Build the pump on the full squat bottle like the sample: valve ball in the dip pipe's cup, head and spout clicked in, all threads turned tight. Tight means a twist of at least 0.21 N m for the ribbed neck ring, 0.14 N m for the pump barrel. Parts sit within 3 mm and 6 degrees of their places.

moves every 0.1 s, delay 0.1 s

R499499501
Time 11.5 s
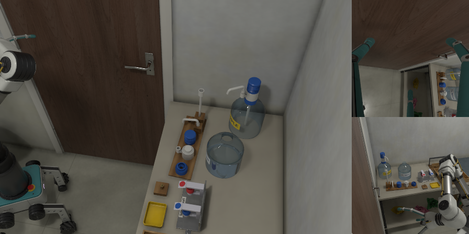C550 R328777580558560556580473446175t500404700i583548700m417548700e361718495

R498498501
R498493500e501496498
R497487500500500499500e499491497
R497480500e499485496
R497475500e498481494
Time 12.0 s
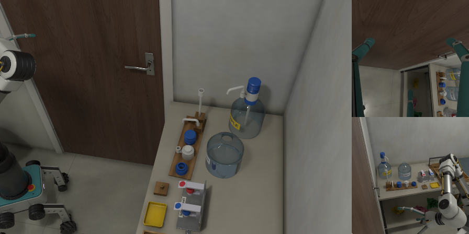C550 R328775580558559556580473446175t500404700i583548700m417548700e360717495

R498469501e498478492
R498468501e498478491
R498472501e499480493
R499475501e500480494
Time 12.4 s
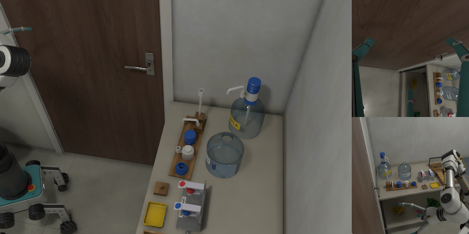C550 R327766580558559556580472446175t500404700i583548700m417548700e359709493

R499475501e500479494
R499475501e500478494
R499474501e500478495
R499474501e500477495
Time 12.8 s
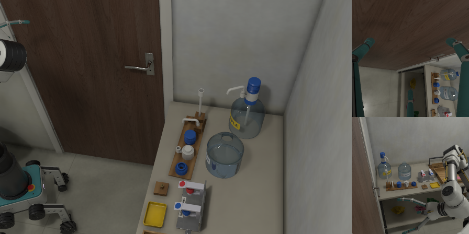C550 R327757580558559556580472446175t500404700i583548700m417548700e358702492

R499473501e500477495
R499474501e500477495
R499474501e500477496
R499474501e501477497
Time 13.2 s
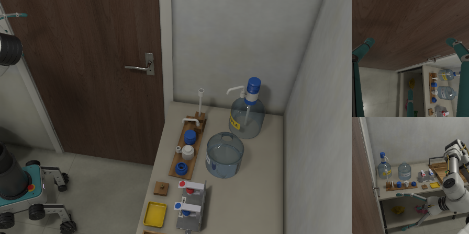C550 R327749580558559556580472446175t500404700i583548700m417548700e358694490

R499473501e501476497
R499473501e501476497
R499473501e501476497
R498474501e501477498
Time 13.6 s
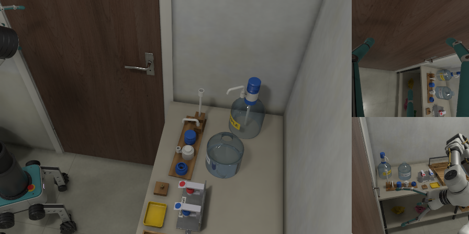C550 R328739580558559556580472446175t500404700i583548700m417548700e358685490

R498475502e502478499
R498476502e502479499
R499479501e503480500
R499484501e504483501
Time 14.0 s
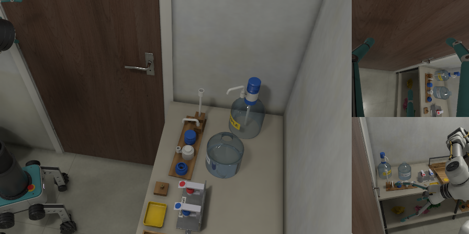C550 R328730580558559556580472446175t500404700i583548700m417548700e358677490

hold
hold
hold
hold
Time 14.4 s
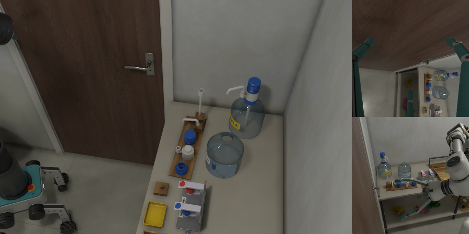C550 R328727580558559556580472447175t500404700i583548700m417548700e359673491

hold
B501500500
B507498500
B516494500
R501499501500500501500 B525490500
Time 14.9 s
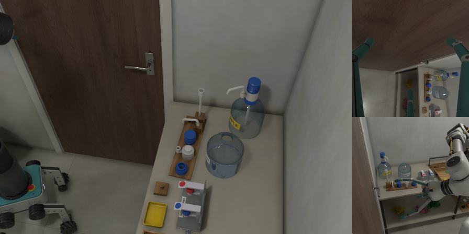C550 R328726580558559556580472446175t500404700i583548700m417548700e359673491

B533487500
B542485500
B549482501
B555480501
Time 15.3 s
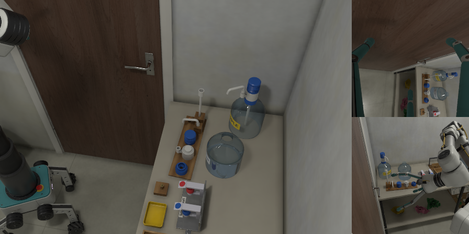C550 R343726580558560556580473446175t500404700i583548700m417548700e374673489

B560479501
B563478500
B565477500
B566476500
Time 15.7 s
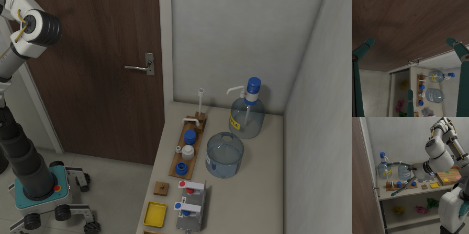C550 R370726579557560556580473447175t500404700i583548700m417548700e401673488

B566476501
B564477501
B560479500
B556480500
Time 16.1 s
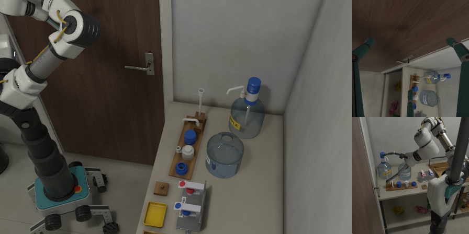C550 R400726578557560556580473447175t500404700i583548700m417548700e430673488

B550482500
B543484501
B535487501
R496499501 B527490500
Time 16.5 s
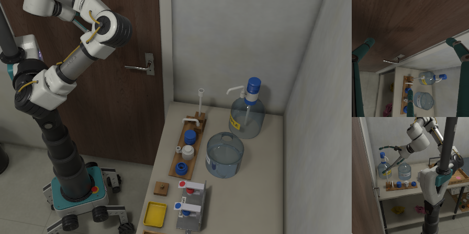C550 R423726577557560556580473447175t500404700i583548700m417548700e453673488

B518494500
B509497500
hold
hold
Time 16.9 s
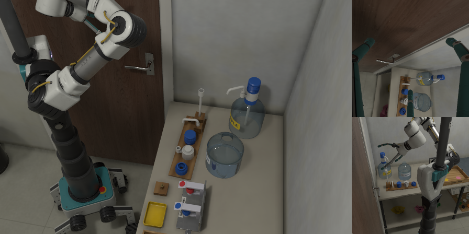C550 R432726577557560556580473447175t500404700i583548700m417548700e462673488

hold
hold
hold
hold
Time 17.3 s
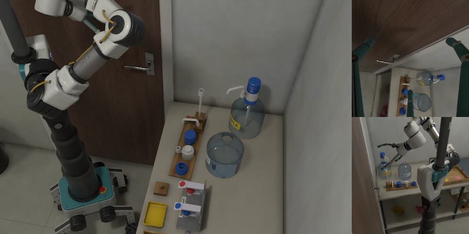C550 R431726577557560556580473447175t500404700i583548700m417548700e462673487

hold
hold
hold
R508510498492494500500t500504500i497498500m503498500
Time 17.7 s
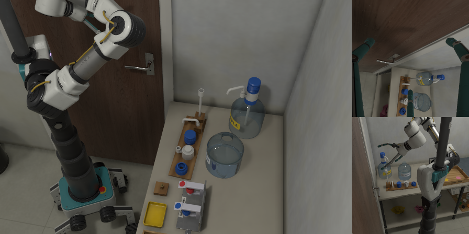C550 R431726577557560556580473447175t500404700i583548700m417548700e462673487

R518520495484487500500t500509500i492495500m508495500
R528529491478482501500t500512500i490494500m510494500
R533531488478480503500t500511500i490495500m510495500
R534531485479480505500t500511500i490495500m510495500
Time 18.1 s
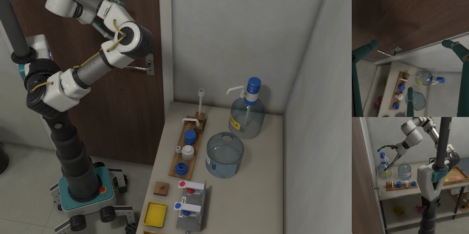C550 R437734574549570552587465465157t500415700i574542700m426542700e469680482

R534531482480481509500t500511500i490495500m510495500
R536529480482482513500t500511500i491494500m509494500
R538529478484484517500t500511500i491494500m509494500
R538528475488486522500t500511500i491494500m509494500
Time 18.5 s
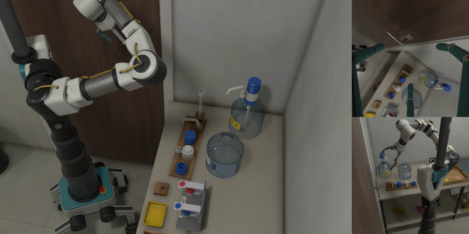C550 R449746567529585543596471493130t500429700i562536700m438536700e479697468

R537527473492489526500t500511500i490495500m510495500
R535526472497493530500t500510500i490495500m510495500
R534525473500497533500t500510500i487493500m513493500
R532524474504501536500t500501500i500499500m500499500
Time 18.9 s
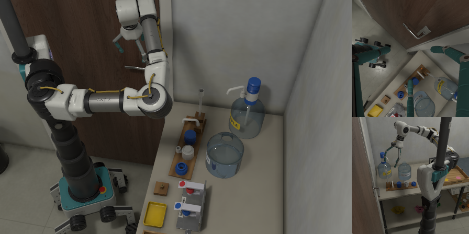C550 R460756557495593537600503506102t500443700i550529700m450529700e483717453

R530523477507506538500t500505500i494497500m505497500
R529523480510512539500t500499500i503502500m497501500
R529523483511518539500
R530524487511523539500e477551459
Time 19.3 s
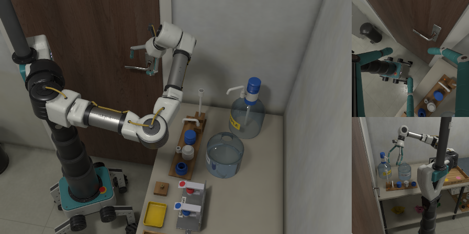C550 R468763550459578547589546501094t500447700i546527700m454526700e481739438

R531525490510528539500
R532527494508532540500
R532530496506535541500
R532533499503537543500
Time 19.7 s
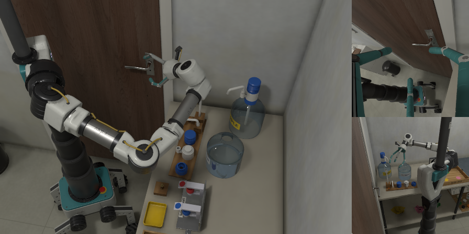C550 R479770548448548570555582484097t500445700i548528700m452527700e473756425

R532535501501538545500
R531536503500540547500e466528470
R531538503499541548500
R529540502498541550500
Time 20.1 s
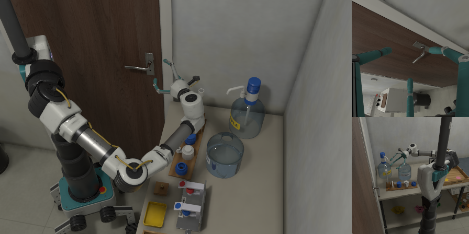C550 R490779549462525589502596473097t500445700i548528700m452527700e462768415

R528541501498540551500
R525541499498540552500
R522541496498539552500
R518542493499539551500
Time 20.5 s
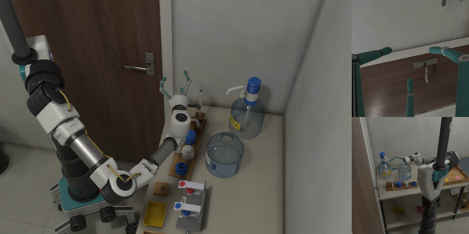C550 R504794550501516599430571490097t500445700i548528700m452527700e452774407

R515542490499539550500
R511543485499540548500
R508542481498539546500
R504543476496539543500e495497494
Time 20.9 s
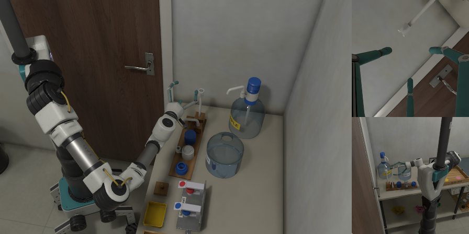C550 R511810546533527590406519528097t500445700i548528700m452527700e446776402

R501542472494538541500
R497544468489535537500
R494544463485532533500
R494542458479526527500
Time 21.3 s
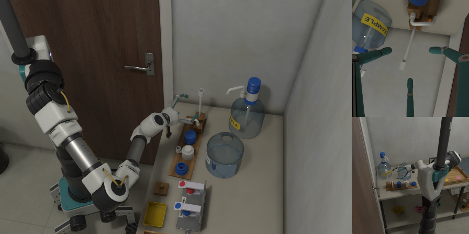C550 R513827534549554569427482566097t500445700i548528700m452527700e445775401

R495539454475520523500
R497535451471511520500
R499531450469502518500
R501527450469493516500
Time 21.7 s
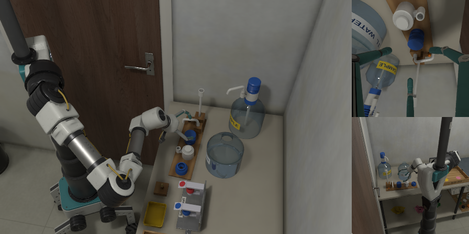C550 R512842516542582538449487585097t500445700i548528700m452527700e451770403

R502522451470487516500
R501519453473481517500
R500515456477478518500
R499513460482475519500
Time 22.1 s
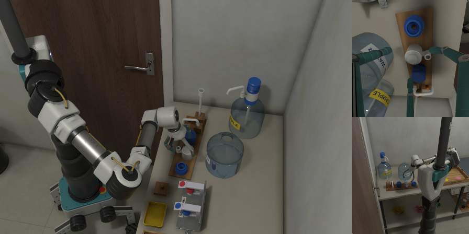C550 R511852497521597513436504577097t500445700i548528700m452527700e457764407

R497510465487476518500
R497506477492482513500
hold
R498499497
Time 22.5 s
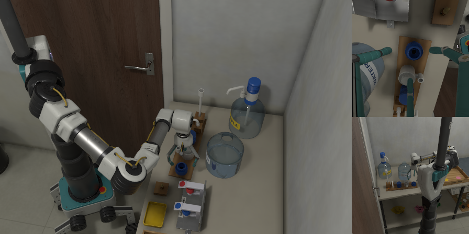C550 R510856486501600501418500558097t500445700i548528700m452527700e461760409

hold
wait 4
R498498502
hold
hold
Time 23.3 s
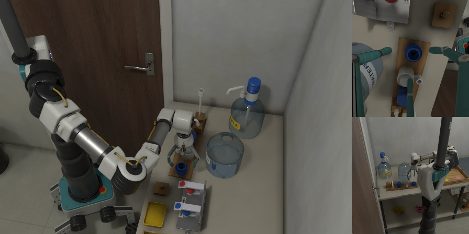C550 R509856485500600500417500557097t500445700i548528700m452527700e462760410

R498498501
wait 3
R496507501t500505500i496497500m504498500
R494517501
R493525501m504498500
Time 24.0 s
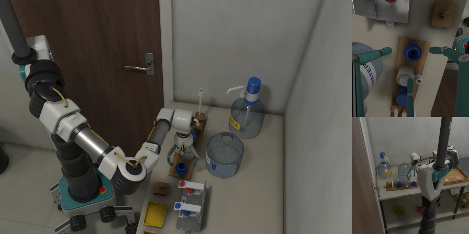C550 R509856485500600500418500557096t500446700i547528700m453527700e461760410

R494528501500500501500t500505500i496498500m504498500
R496529501t500505500i496498500m504498500
R497530501t500505500i496498500m504498500
R498527501t500505500i496498500m504498500
